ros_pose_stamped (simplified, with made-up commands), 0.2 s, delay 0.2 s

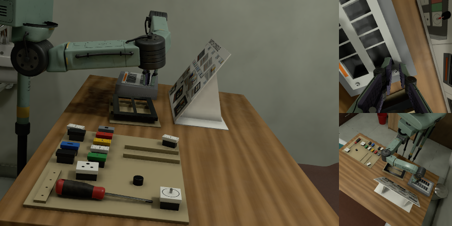R 474 454 68, 0 0 -100, 100 -9 0, 14. Base. Camera 939 -1144 454, -21 93 -29, 95 26 14
pose: {position: {x: 0.4742, y: 0.4539, z: 0.0679}, orientation: {x: 0.739, y: 0.674, z: 0.000, w: 0.000}}
gripper: {position: 0.0145}
base: {forward: 0.0000, left: 0.0000, turn_left: 0.000}

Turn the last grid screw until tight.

pose: {position: {x: 0.4733, y: 0.4544, z: 0.0675}, orientation: {x: 0.701, y: 0.713, z: -0.001, w: 0.000}}
gripper: {position: 0.0000}
base: {forward: -0.0002, left: 0.0001, turn_left: 0.000}
